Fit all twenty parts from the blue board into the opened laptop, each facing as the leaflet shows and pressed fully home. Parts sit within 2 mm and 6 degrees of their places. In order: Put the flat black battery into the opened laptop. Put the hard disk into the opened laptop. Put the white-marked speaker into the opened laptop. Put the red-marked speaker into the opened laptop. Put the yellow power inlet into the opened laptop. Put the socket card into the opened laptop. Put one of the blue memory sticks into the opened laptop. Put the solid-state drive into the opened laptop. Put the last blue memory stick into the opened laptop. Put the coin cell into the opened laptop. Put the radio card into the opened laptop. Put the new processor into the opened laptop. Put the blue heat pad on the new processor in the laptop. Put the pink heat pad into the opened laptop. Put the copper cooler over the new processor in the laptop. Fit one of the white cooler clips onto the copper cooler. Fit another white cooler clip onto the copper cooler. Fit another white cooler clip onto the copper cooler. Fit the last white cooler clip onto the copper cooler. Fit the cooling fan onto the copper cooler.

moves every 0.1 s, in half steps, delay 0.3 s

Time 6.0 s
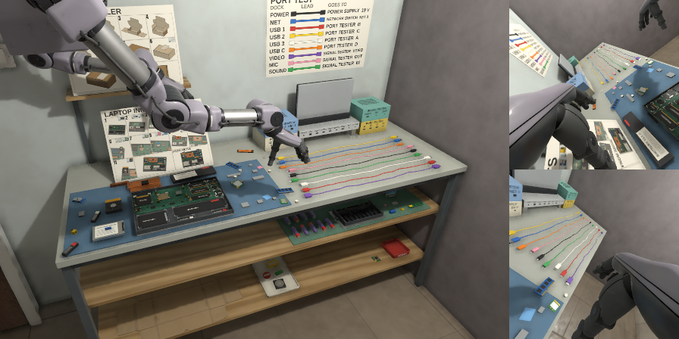C531 R530651518500600500593500537096t515488623i526605624m505606625r484606622l460602603e451580453 L425632582500600500407500463096t515512623i526395624m505394625r484394622l460398603e325569553

hold
R501500498
R507502490499504497500
R515506474499508493500
R524510458501512487500
R531514442501516483500
R539514425501520478500
R544510408500524474500
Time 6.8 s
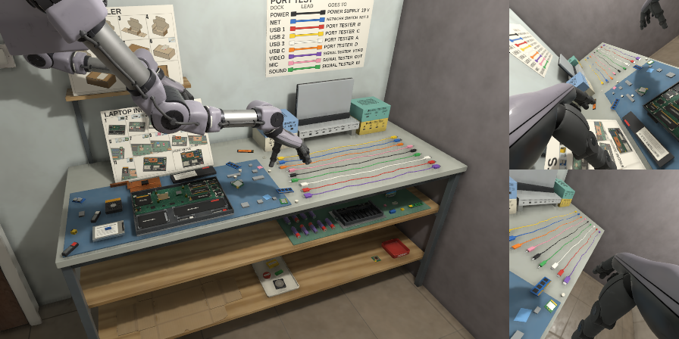C531 R533652514504600500594497533096t515488623i526605624m505606625r484606622l460602603e450582451 L425631582500600500407500463096t515512623i526395624m505394625r484394622l460398603e325569553

R546506398503522468500
R545500389505520463500
R543492379505516459500
R534482380507510457500
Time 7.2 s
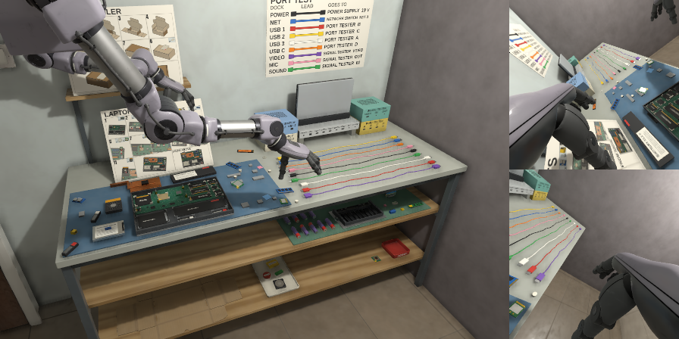C531 R542654497520598499596480518096t515488623i526605624m505606625r484606622l460602603e447586442 L425632582500600500407500463096t515512623i526395624m505394625r484394622l460398603e325569553

R527470381507504457500
R516462387509496458500
R502458399510486461500
R487456408508476466500
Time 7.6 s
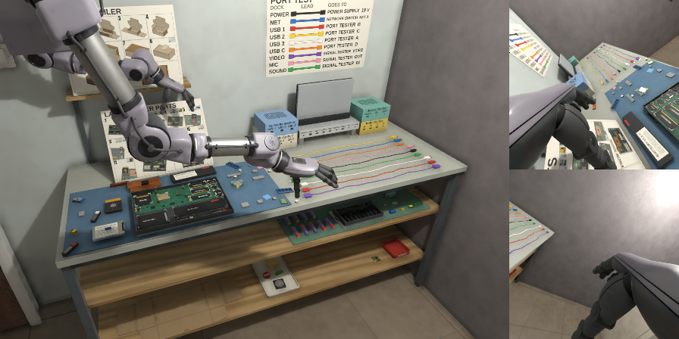C531 R551651472548588500587452507096t515488623i526605624m505606625r484606622l460602603e440591427 L425631582500600500407500463096t515512623i526395624m505394625r484394622l460398603e325569553

R474456424506468476500
R460458437506462485500e455492407
R446464444503458497500e454488409
R434472452497456507500e455480411
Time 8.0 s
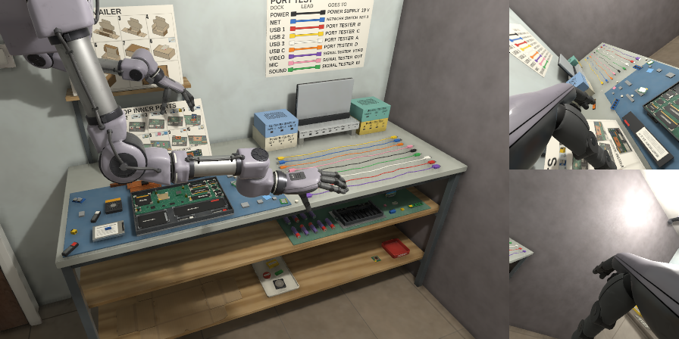C531 R551642451568572514570430513096t515488623i526605624m505606625r484606622l460602603e431592408 L425632582500600500407500463096t515512623i526395624m505394625r484394622l460398603e325569553

R425478457493458517500
R420486457489462526500
R419492456487468531500
R419494455482474536500
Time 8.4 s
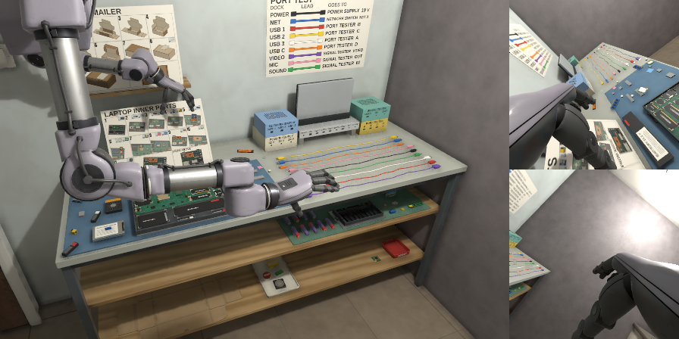C531 R539635440560572535563431535096t515488623i526605624m505606625r484606622l460602603e421588388 L425631582500600500407500463096t515512623i526395624m505394625r484394622l460398603e325569553

R423496452478482536500
R431494453476490535500
R437492454475496533500
R445488455475502528500
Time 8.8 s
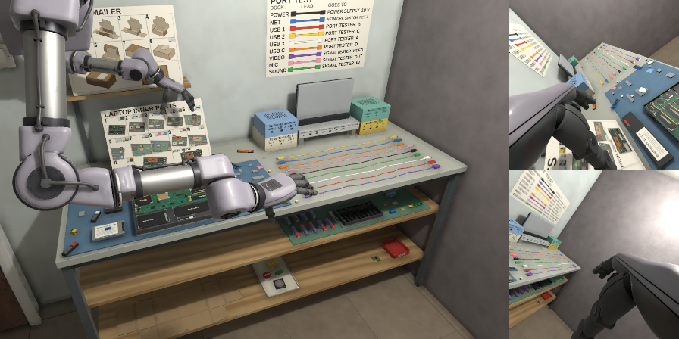C531 R520634431533588535567452556096t515488623i526605624m505606625r484606622l460602603e415579371 L425632582500600500407500463096t515512623i526395624m505394625r484394622l460398603e325569553

R452484455475506524500
R462484462479508519500
R468484467481508514500
R474484474483508510500
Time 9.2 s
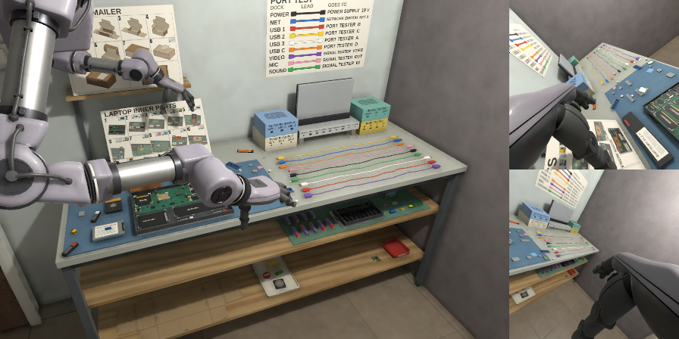C531 R506632420511598518574480564096t515488623i526605624m505606625r484606622l460602603e412570360 L425632582500600500407500463096t515512623i526395624m505394625r484394622l460398603e325569553

R480484481486508507500
R487488486491506507500
R491492490494504504500
hold
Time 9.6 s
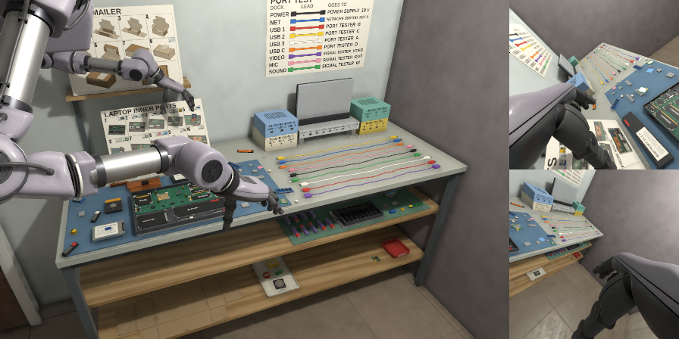C531 R499629413502600504580496560096t515488623i526605624m505606625r484606622l460602603e411564354 L425632582500600500407500463096t515512623i526395624m505394625r484394622l460398603e325569553

R498498499
hold
hold
hold
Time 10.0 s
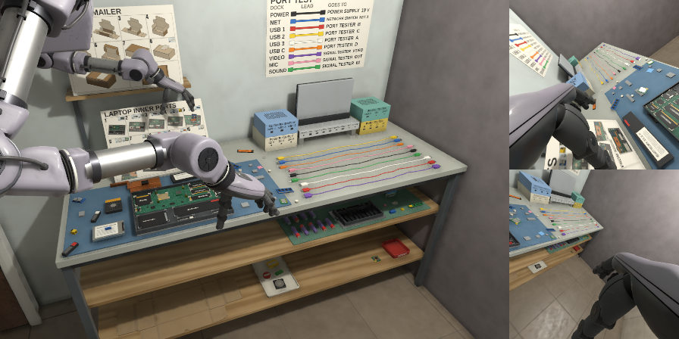C531 R498627411500600500581500558096t515488623i526605624m505606625r484606622l460602603e411562352 L425632582500600500407500463096t515512623i526395624m505394625r484394622l460398603e325569553

B500499501
B502496505
B504492511
B506487518
B508481526
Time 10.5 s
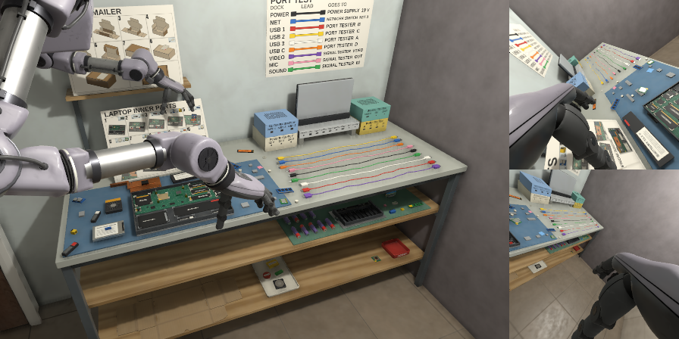C531 R498627411500600501581500559096t515488623i526605624m505606625r484606622l460602603e412562352 L425631582500600500407500463096t515512623i526395624m505394625r484394622l460398603e325569552

R501500498 B511476532
B513472538
B515468544
B518464550
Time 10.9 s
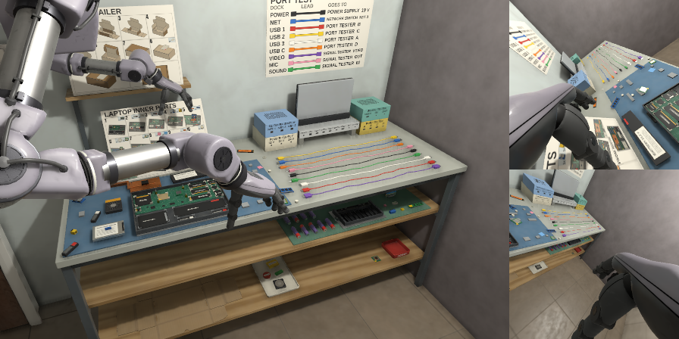C531 R506627413500600500577500564096t515488623i526605624m505606625r484606622l460602603e427562348 L423631579500600500410500457096t515512623i526395624m505394625r484394622l460398603e325569541

B520460556
B522456561
B523453565
B525451568
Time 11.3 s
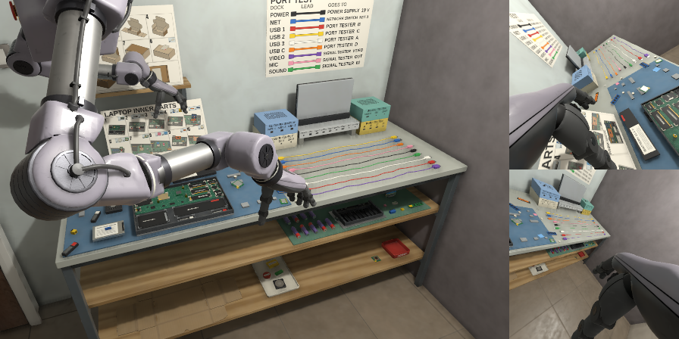C531 R524627419500600500568500574096t515488623i526605624m505606625r484606622l460602603e456562344 L419632572500600500416500445096t515512623i526395624m505394625r484394622l460398603e327569520

R499500502500500500500 B527447575
B529444578
B529443580
B530442580
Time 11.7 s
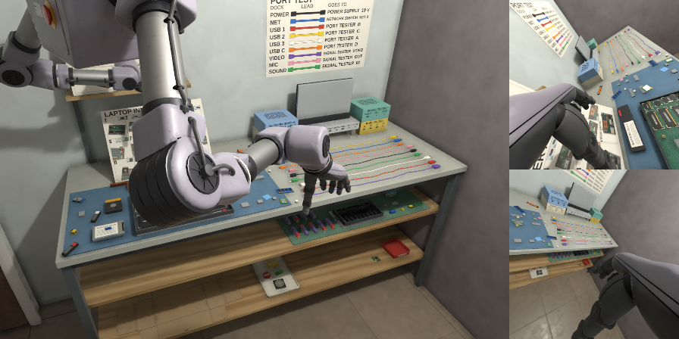C531 R549627432500600500552500586096t515488623i526605624m505606625r484606622l460602603e498562346 L416631561500600500429500430096t515512623i526395624m505394625r484394622l460398603e336569491

B532440585
R504498500 B531440584
B532439585
B532438587
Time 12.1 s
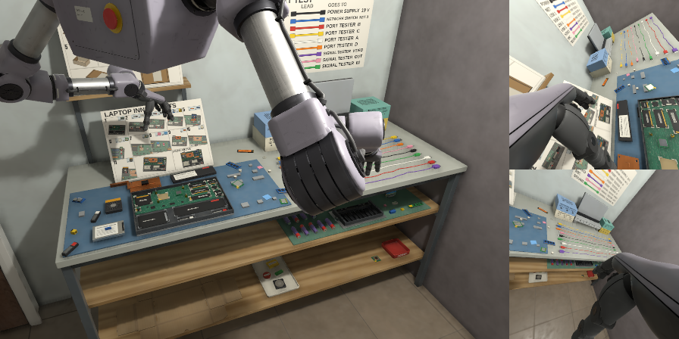C531 R575627454500600500530500596096t515488623i526605624m505606625r484606622l460602603e547562358 L414632547500600500448500415096t515512623i526395624m505394625r484394622l460398603e354569460

B532439586
B531441584
B531441583
B529443579
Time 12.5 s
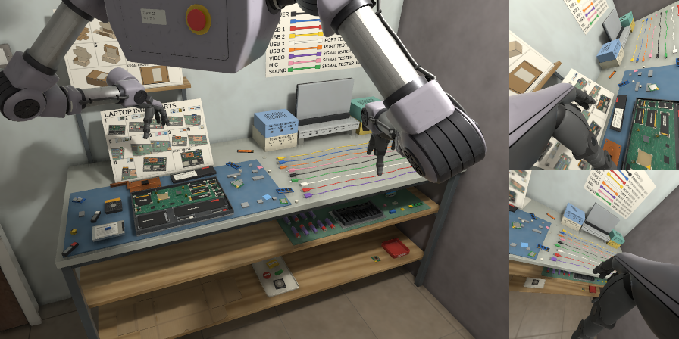C531 R596627483500600500504500600096t515488623i526605624m505606625r484606622l460602603e593562384 L417632533500600500471500404096t515512623i526395624m505394625r484394622l460398603e380569433

B529444579
B528447575
B526450571
B523453565
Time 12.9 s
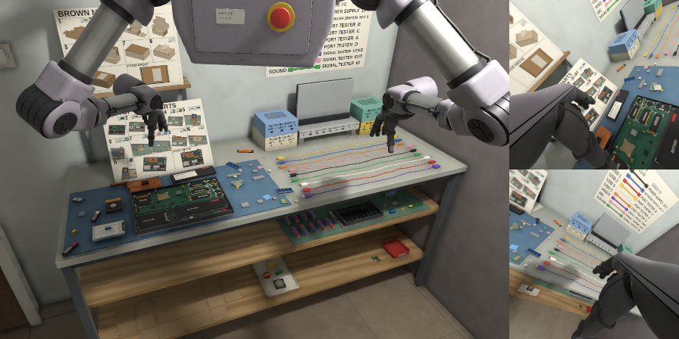C531 R608627516500600500480500598096t515488623i526605624m505606625r484606622l460602603e629562418 L422632520500600500495500400096t515512623i526395624m505394625r484394622l460398603e411569415

B522456561
B521458558
B518462552
B515467546
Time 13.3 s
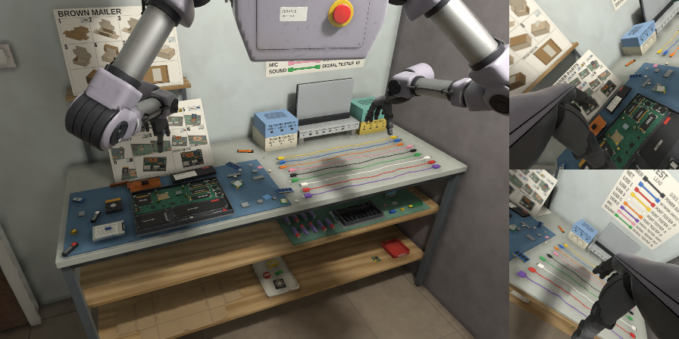C531 R611627544500600500460500592096t515488623i526605624m505606625r484606622l460602603e652562452 L429631511500600500516500401096t515512623i526395624m505394625r484394622l460398603e438569406

B513472539
B512476533
B509480527
B507485521
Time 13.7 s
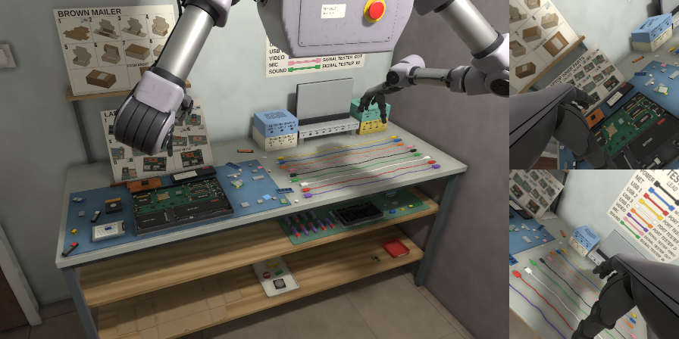C531 R610627566500600500447500585096t515488623i526605624m505606625r484606622l460602603e663562478 L435632505500600500531500405096t515512623i526395624m505394625r484394622l460398603e459569402

B504490514
B502495507
hold
hold
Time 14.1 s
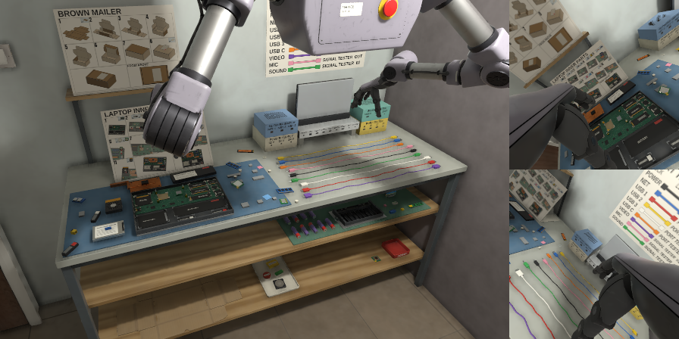C531 R608627576500600500441500580096t515488623i526605624m505606625r484606622l460602603e668562491 L438632502500600500538500407096t515512623i526395624m505394625r484394622l460398603e469569402

hold
hold
R500502500 L500502500
R500510500e500510500 L500510500e500510500
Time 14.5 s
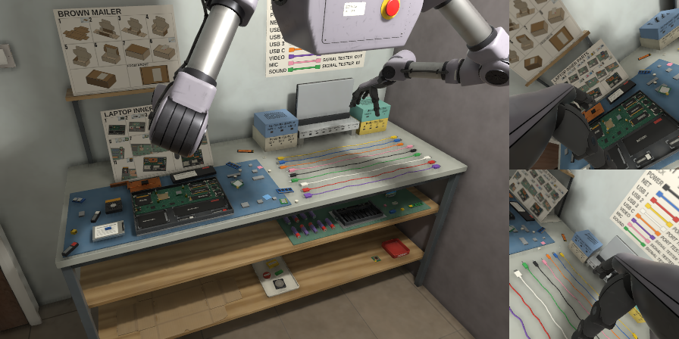C531 R608627577500600500440500580096t515488623i526605624m505606625r484606622l460602603e668562492 L438632502500600500538500408096t515512623i526395624m505394625r484394622l460398603e469569402

R500522500e502522501 L500522500e498522499
R500534500e502536501 L500536500e498536499
R500546500e496546498 L500546500e504544502
R500554500e490554493 L500552500e509550504
R500550500e492552494 L500550500e507548503
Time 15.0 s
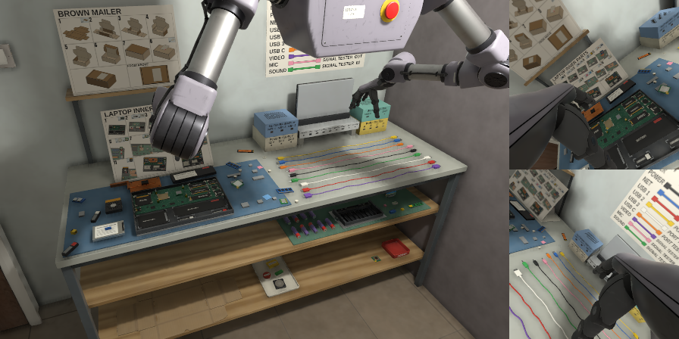C531 R608631577500600500440500580096t515488623i526605624m505606625r484606622l460602603e668567492 L438635502500600500538500408096t515512623i526395624m505394625r484394622l460398603e469574402

R500544500e496546498 L500546500e504544502
R500542500e500542500 L500542500e500542500
R500540500e502542501 L500540500e498540499
R500538500e502538501 L500538500e498538499
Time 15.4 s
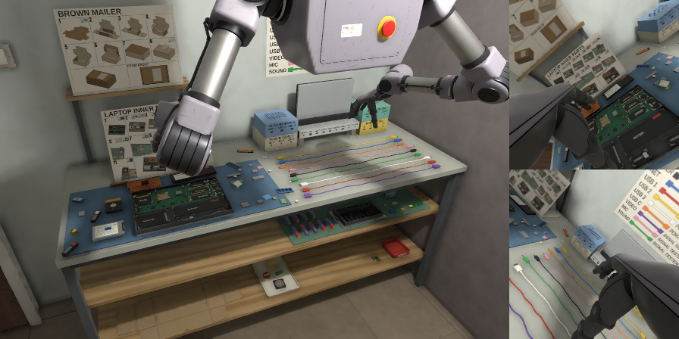C531 R608641577500600500440500580096t515488623i526605624m505606625r484606622l460602603e666577491 L438646502500600500538500408096t515512623i526395624m505394625r484394622l460398603e471584403

R500536500e502538501 L500536500e498538499
R500538500e502540501 L500538500e498540499
R500540500e500542500 L500540500e500540500
R500542500e500542500 L500542500e500542500
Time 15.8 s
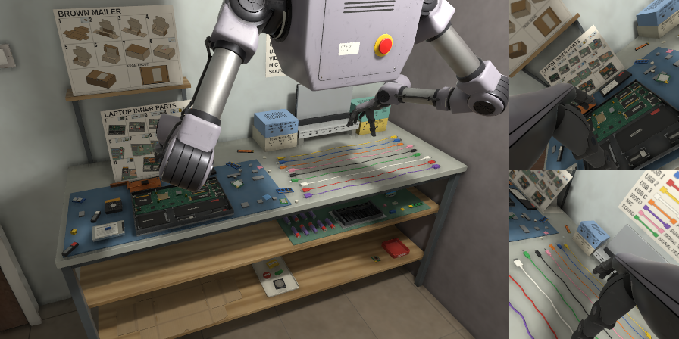C531 R608650577500600500440500580096t515488623i526605624m505606625r484606622l460602603e666586491 L438655502500600500538500408096t515512623i526395624m505394625r484394622l460398603e471592403

R500534500e507534505 L500534500e494536498
R500520500e514520508 L500520500e489524495
hold
hold
